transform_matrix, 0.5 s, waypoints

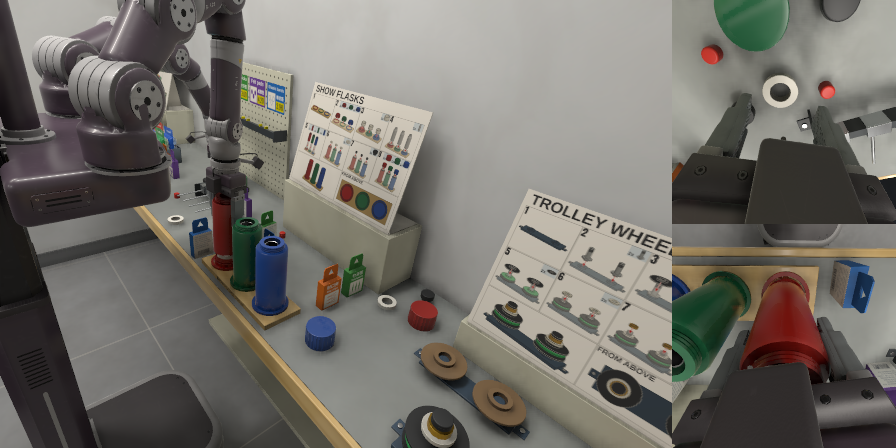R 290 -74 157, -2 -1 -100, -19 98 -1, 69. L 502 429 72, 0 0 -100, -52 -85 0, 68. Base. Camera -95 -855 598, 63 63 -46, 74 -66 10
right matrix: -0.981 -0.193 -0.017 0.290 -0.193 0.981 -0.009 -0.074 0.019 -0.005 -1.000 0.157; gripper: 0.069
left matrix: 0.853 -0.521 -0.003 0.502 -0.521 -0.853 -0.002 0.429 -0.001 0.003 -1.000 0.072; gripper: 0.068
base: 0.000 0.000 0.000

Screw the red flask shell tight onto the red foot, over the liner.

right matrix: -0.981 -0.192 -0.012 0.289 -0.192 0.981 -0.007 -0.073 0.014 -0.004 -1.000 0.136; gripper: 0.056
left matrix: 0.854 -0.521 -0.003 0.501 -0.521 -0.854 -0.003 0.429 -0.001 0.004 -1.000 0.072
